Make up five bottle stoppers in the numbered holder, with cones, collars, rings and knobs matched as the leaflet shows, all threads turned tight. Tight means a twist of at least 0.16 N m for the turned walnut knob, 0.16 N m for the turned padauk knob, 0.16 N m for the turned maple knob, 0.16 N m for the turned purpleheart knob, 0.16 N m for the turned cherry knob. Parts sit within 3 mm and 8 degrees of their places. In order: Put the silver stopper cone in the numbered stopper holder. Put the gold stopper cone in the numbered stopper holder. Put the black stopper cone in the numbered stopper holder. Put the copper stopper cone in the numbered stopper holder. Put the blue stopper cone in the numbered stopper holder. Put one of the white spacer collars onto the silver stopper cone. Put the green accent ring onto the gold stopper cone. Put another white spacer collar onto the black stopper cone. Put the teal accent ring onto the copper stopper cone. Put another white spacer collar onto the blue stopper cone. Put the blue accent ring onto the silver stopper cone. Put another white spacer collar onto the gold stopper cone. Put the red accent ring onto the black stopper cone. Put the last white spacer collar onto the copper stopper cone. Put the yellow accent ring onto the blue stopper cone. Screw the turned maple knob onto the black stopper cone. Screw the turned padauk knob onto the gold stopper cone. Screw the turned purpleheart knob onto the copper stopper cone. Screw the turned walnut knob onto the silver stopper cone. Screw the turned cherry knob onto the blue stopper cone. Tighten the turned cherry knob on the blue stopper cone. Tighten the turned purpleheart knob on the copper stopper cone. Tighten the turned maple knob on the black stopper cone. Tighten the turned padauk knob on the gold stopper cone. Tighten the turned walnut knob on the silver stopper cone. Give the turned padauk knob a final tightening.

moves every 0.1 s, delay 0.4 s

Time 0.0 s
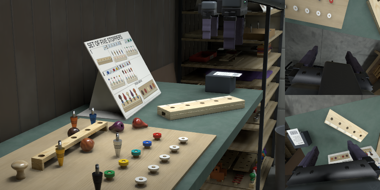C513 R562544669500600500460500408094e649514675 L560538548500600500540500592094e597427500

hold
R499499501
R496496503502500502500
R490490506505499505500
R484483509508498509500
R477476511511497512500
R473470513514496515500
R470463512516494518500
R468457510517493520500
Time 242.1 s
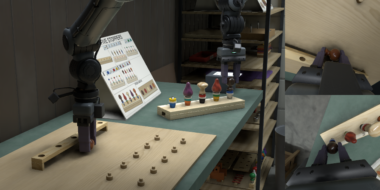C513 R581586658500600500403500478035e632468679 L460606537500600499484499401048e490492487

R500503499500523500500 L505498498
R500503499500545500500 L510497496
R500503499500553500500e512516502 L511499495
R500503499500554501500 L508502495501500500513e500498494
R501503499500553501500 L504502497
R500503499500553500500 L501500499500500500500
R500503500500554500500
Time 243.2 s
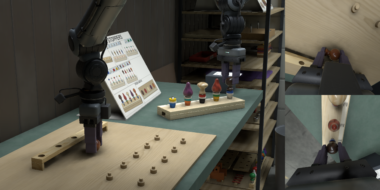C513 R581586657500600500439500580035e637475680 L465606535500600500484500401050e490490483

R500503499500554500500 L500500499
R500503499500554500500e502507499
R500503499500554500500
R500503499500553500500
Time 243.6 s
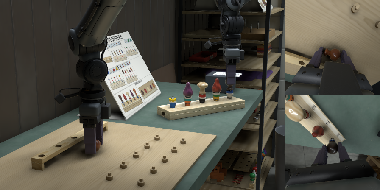C513 R581586657501600500516500599035e640480679 L465605535500600500484500401061e490490483

R500503499500554500500
R500503499500554500500
R500503499500554501500e504506499
R500503499500554501500
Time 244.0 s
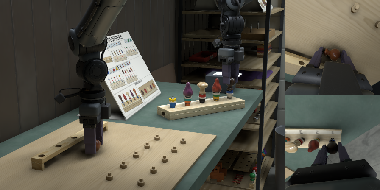C513 R581586657500600500583500556035e642483679 L465606535500600500484500401061e490490483

R500503499500554500500
R500503499500554500500
R500503499500553500500
R500503499500553500500e503506499
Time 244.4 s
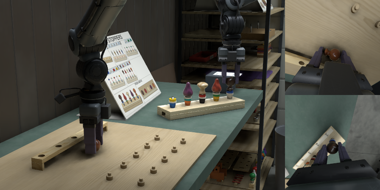C513 R581586657500600500598500478035e643487679 L465606535500600500484500401061e490490483

R500503499500554500500
R500503499500554500500
R500503499500553501500
R500503499500553501500e500498500
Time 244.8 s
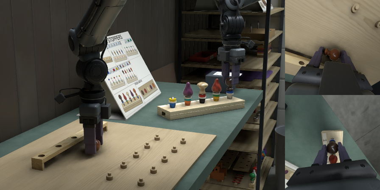C513 R581586657500600500551500414035e645490678 L465605535500600500484500401061e490490483

R500503500500554500500
R500503500499554500500e501503499
R500503499500550501500
R500503499500531501500
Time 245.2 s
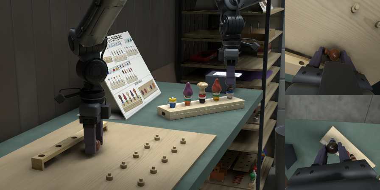C513 R581586657500600500473501404035e646493677 L465605535500600500484500401061e490491483

R500503499500511500500
hold
hold
R500502499 L500491499
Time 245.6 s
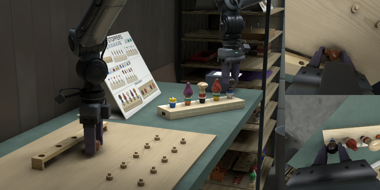C513 R581586657500600500413500452035e646493677 L465606535500600500484500401061e490490483

R500501499499500500513 L500482499500498500500
L499480499500490500500
L500484499500481500491
L500489498500472500500
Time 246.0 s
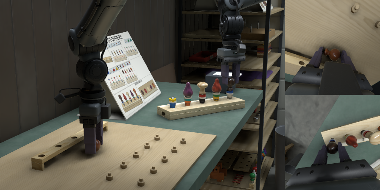C513 R580586657501600500408501460035e646493677 L465606535500600500484500401061e490490483

R500500500 L500493500500466499500
L500495500500464499500
L500495499499464500500
L500495498499464500500
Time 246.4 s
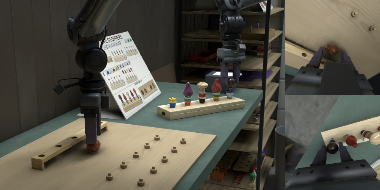C513 R580587657501600500408500460048e646493677 L465598535500600500499500400061e490487479

L500495498500464500500
L500495499500464500500e501498496
L500497499500464500500
L500498500500467500500
